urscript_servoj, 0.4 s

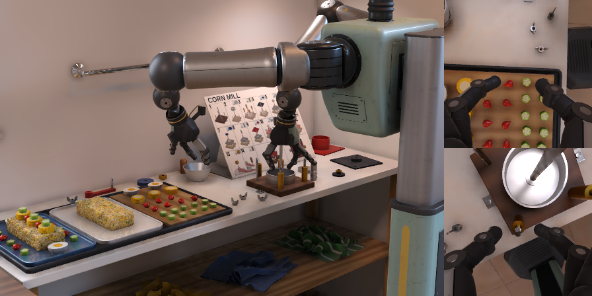R joints 104 16 -124 118 -66 -13 -52, 452 -111 96, 21 -13 -97, -48 -88 1, 40, tips 0 -29 145, 23 103 129, 0 28 147, -23 103 129. L joints 88 46 -97 92 -60 20 131, 559 147 155, -5 -50 -86, -99 14 -3, 43, tips 0 32 145, 23 -102 129, 0 -30 146, -23 -103 129. Torso joints 756. Base. Camera -925 1640 748, 66 -71 -26, -73 -68 0
servoj([1.8067, 0.2784, -2.1678, 2.0639, -1.1590, -0.2285, -0.9134]) # right
rq_move(174) # right
set_thumb([0.000, -0.029, 0.145]) # right
set_index([0.023, 0.103, 0.129]) # right
set_middle([0.000, 0.028, 0.147]) # right
set_ring([-0.023, 0.103, 0.129]) # right
servoj([1.5282, 0.8009, -1.6957, 1.6035, -1.0559, 0.3574, 2.2866]) # left
rq_move(167) # left
set_thumb([0.000, 0.032, 0.145]) # left
set_index([0.023, -0.102, 0.129]) # left
set_middle([0.000, -0.030, 0.146]) # left
set_ring([-0.023, -0.103, 0.129]) # left
set_torso([0.756])
set_base([0.000, 0.000, 0.0000])

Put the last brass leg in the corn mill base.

servoj([1.9828, 0.4128, -2.0775, 2.2528, -1.2375, -0.1029, -0.9413]) # right
set_middle([0.000, 0.028, 0.146]) # right
set_ring([-0.023, 0.102, 0.130]) # right
servoj([1.5290, 0.8003, -1.6953, 1.6031, -1.0564, 0.3575, 2.2872]) # left
rq_move(166) # left
set_index([0.023, -0.102, 0.130]) # left
